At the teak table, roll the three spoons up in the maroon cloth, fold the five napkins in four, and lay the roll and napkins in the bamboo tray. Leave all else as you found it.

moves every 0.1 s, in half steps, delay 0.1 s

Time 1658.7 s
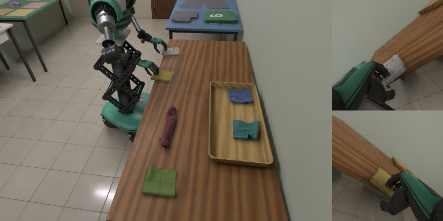C542 R470724610541590487586457473045t515518624i521577625m504580625r487577622l473579610e417652549 L484724699538592497408538506043t515480624i521423626m504422625r488424622l472423609e410661777

R505502497494502485500t500506500i500497500r500495500l500496500 L504502498500500478500t500492499i500504499r500504500
R505502497495500482500t500502500m500498500r500498500l500500499 L506502499498500479500t500497500i500504500m500504500r500503500l500503500e496508493
R506502499495500482500t500505500i500495500m500495500r500494500l500497500 L507502501498500479500t500497500i500505500r500505500l500504500
R505502497493500483500t500504500i500495500m500495500l500496500 L507502501498500479500t500498500i500504500m500505500
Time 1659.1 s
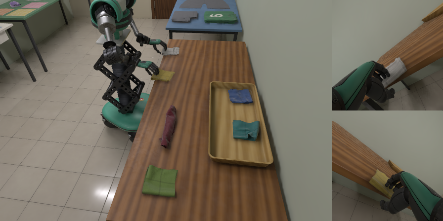C542 R471724609550585483581447473041t515520624i521575625m504577625r487574622l472576609e418655551 L485724699552585496415552506036t515476624i521427625m504424625r488427622l472425609e408663775

R505502497494500485500i500495500m500491500r500494500l500495500 L504502500499500480500t500497500i500505500m500505500r500506500l500505500
R505502497496500484500t500505500i500495500m500495500r500495500l500496500 L504502500499500480500i500505500m500505500l500504500
R505502497495500482500t500504500i500495500m500495500r500494500l500495500 L506502499499500480500t500497500i500504500m500505500r500505500l500505500
R505502497493500483500t500504500i500495500m500495500r500495500l500495500 L506502499499500480500i500505500m500505500l501505500
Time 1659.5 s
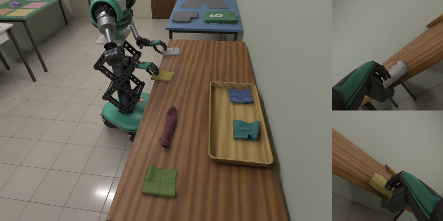C542 R473724608560578480574437476029t515524625i521569625m504569625r487567622l472572609e418657553 L487724699564577496424564505028t515474624i521433625m504431625r488434622l472431609e407665773

R504500498496500488500t500505500i500495500m500495500r500495500l500495500 L506500499499500485500t500497500i500505500m500505500r500505500l501505500
R504496498499500498500t500505500i500495500m500495500l500495500 L504496500498500496500t500497500i500505500m500505500
R502494499502500504500t500505500i500495500m500495500r500496500l500495500 L503494501499500507500t500497500i500505500m500505500r500504500l500504500
R502492499502500508500t500505500i500495500m500495500l500495500 L501492502501500511500t500497500m500505500
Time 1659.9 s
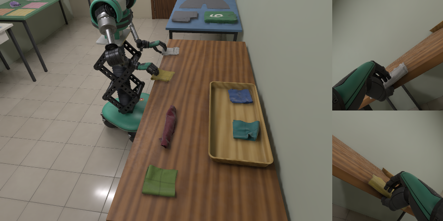C542 R474724608565573479569431477018t515530625i521563625m504563625r487561622l472566609e418659554 L488724698571570495430571505019t515471624i521439625m504437625r488439622l473436609e407667771

R500494500502500508500t499505500i500495500m500495500r500496500l500495500 L500492500501500511500t500496500i500504500m500505500r500504500l500504500
R500492500502500508500t500502500i500499500m500499500r500496500l500495500 L502492499501500511500
R500492500504500507500t500509497i500495498m500497499r500494500l500494500 L502492499501500511500t500496500i500505500m500505500r500506500l500505500
R503492501504500507500t502516494i499491497m500495498r500495500l500494500 L502492499501500511500t499496500i500505500m500505500r500506500l500505500
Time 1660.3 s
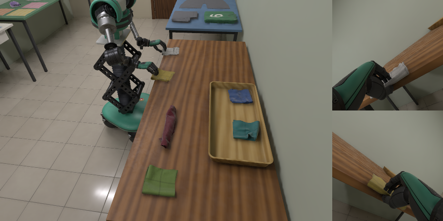C542 R474723608562576480572435476008t515535625i521558626m504558626r487557622l472559609e418657553 L488723699566575495425566505010t516467624i521443625m504443625r488443622l473441609e407665773

R502494499501500506500t502519492i499489496m500494497 L500494500i500506500m500505500r500506500l500506500
Rt502515494m500495498 Lt500496500i500506499m500505500r500506499l500506500
R500500500 Lt500496500i500506498m500505500r500505499l500506500
Lt500495500m500506500
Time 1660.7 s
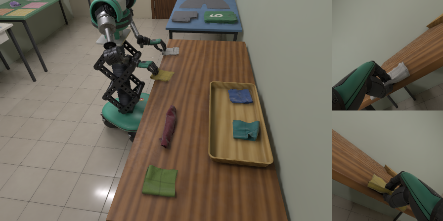C542 R474722608558579480575438476000t515541623i521555625m504556624r487552622l472554609e417656551 L488722699562578495422562505002t515465624i521448626m504448626r488450622l472447610e408664774

Rt502515494r500499500 Lt500496499i500503499m500503499
Lt501488497i499506499m500504498
Lt502480493i499510496m501506496
Lt503476491i499513495m501507496
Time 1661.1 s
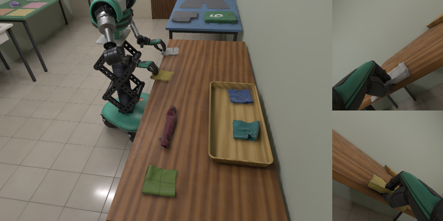C542 R474722608558579480575438476000t515541623i521555625m504556625r487552622l472554609e418656551 L488722699562578495422562505000t515465625i521449626m504450626r488453621l472451610e408664774

Lt503476491
Lt502475490i498512495m500508496
L500500500501500502500
hold
